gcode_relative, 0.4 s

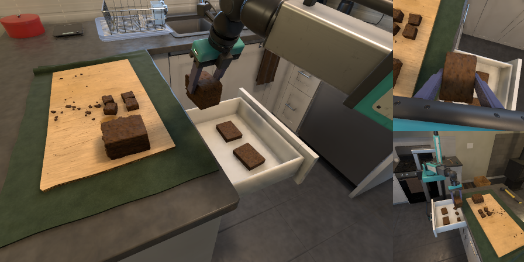R 766 249 274, 40 6 -91, 12 -99 -1, 73. Camera 265 495 601, 66 -30 -68, -40 -92 2

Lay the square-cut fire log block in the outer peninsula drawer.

G91 G1 X0.8 Y-51.1 Z-77.1 A0.0 B-0.4 C-5.8 S68.5
